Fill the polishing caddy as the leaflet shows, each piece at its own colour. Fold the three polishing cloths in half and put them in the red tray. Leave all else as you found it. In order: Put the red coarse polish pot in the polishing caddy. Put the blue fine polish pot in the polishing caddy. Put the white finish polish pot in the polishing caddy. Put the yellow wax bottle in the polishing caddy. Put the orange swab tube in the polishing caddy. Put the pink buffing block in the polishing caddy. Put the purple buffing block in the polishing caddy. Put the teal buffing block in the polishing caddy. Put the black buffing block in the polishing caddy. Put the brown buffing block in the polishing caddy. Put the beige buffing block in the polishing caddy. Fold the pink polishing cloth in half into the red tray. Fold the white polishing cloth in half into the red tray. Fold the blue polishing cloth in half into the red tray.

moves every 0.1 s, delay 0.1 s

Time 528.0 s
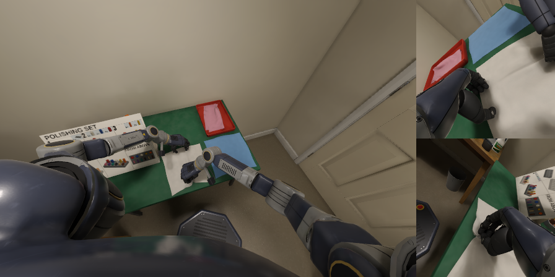C556 R475685309497600500403497475000t516546618i526550623m505554623r487554622l472556609e561620273 L458685353502600500407502464045t515483624i521424625m504424625r488423621l472421609e396590294 E512556

Rt504520490i493486494m500489496r500495500l500495500
Rt504519491i493488495r500495500l500495500
Rt503514494i495490496m501489496
Rt503510496i496491496m501489496
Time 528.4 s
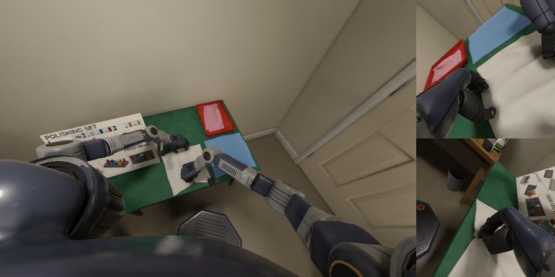C556 R475685309497600500403497475000t515549618i524545622m504554625r487548622l472550610e561620273 L458684353501600500407502464045t515483624i521424625m504424625r488423621l472421609e395590294 E512556

Rt502504499i496496499m501491497
Rt502499502i499497500m500492498
Rt503496503i501499500m501493498
Rt503494503
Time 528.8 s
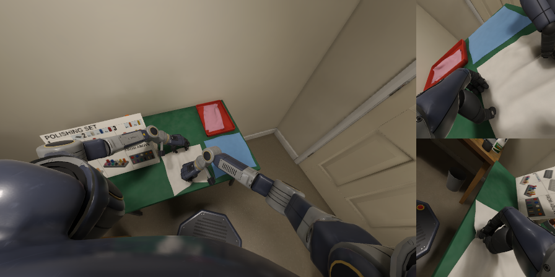C556 R475684309497600500403497475000t512548619i520545624m503553626r487547622l472549610e561620273 L458684354501600500407502464045t515483624i521424625m504424625r488423621l472421609e395591295 E512556

Rt503493503i500500501m501494498
Rt503492504i500501501
Rt503491504m500495498
R502504499
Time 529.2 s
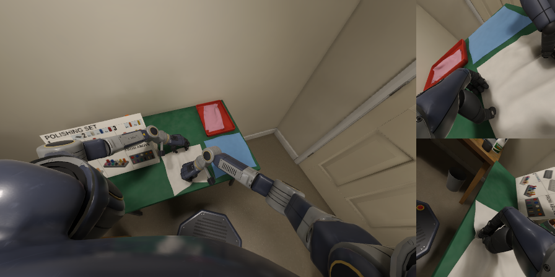C556 R475684309497600500403497475000t513547620i521547624m503552627r487547622l472549610e561620273 L458685354502600500407502464045t515483624i521424625m504424625r488423621l472421609e396591295 E512556

R502503499t503490504m501495498
R501501499
R501500499
R500498498
R500497498
